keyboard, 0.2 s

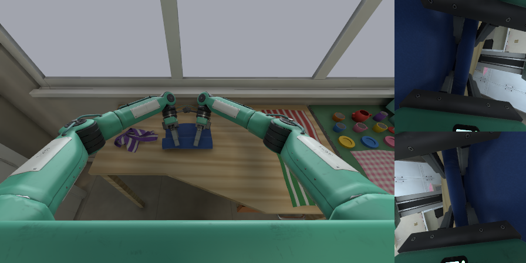R -5 628 417, -25 60 -76, 0 79 62, 28. L -94 627 417, 26 59 -77, 0 -79 -61, 31. Base. Head 0 52. Camera 1396, 0 79 61, 100 0 0

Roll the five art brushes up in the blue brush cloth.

R> x3 L> r4 i1 z8
